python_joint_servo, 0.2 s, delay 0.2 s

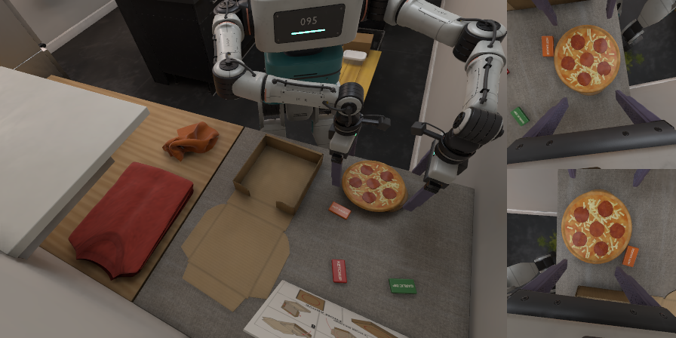R joints 90 1 -94 76 89 -81 16, 474 78 66, 5 9 -99, 86 -52 0, 116. L joints 89 34 -90 64 96 -89 -90, 574 246 80, -6 -9 -99, -87 49 0, 116. Torso joints 339. Base. Camera 961 -132 770, -58 -8 -81, 2 99 -11
right.servo_j([1.570, 0.023, -1.638, 1.321, 1.560, -1.406, 0.276])
right.gripper.move(0.116)
left.servo_j([1.557, 0.599, -1.571, 1.110, 1.675, -1.562, -1.575])
left.gripper.move(0.116)
torso.move(0.339)
base.move(0.000, 0.000, 0.000)

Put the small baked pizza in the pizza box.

left.servo_j([1.534, 0.598, -1.571, 1.108, 1.660, -1.536, -1.607])
